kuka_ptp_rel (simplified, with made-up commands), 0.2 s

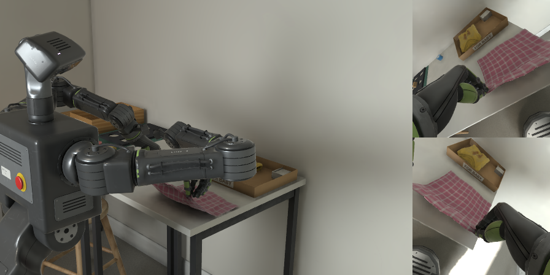R joints 97 45 -98 125 62 -76 84, 432 -119 97, -12 6 -99, 99 3 -12, 0, tips 14 37 125, 19 50 125, 3 49 125, -13 47 122, -28 49 109. L joints 99 40 -101 123 62 -76 88, 439 94 96, -10 -5 -99, -99 3 10, 0, tips 15 -45 123, 24 -47 125, 3 -48 125, -12 -47 122, -27 -49 110. Torso joints 304. Base. Camera -580 -1181 753, 68 67 -31, 71 -71 2

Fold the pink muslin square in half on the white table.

R: PTP_REL {A1 0.60, A2 0.13, A3 0.59, A4 -1.08, A5 1.24, A6 0.01, A7 -1.44}
L: PTP_REL {A1 0.45, A2 -0.38, A3 0.54, A4 -1.51, A5 1.18, A6 0.33, A7 -1.75}
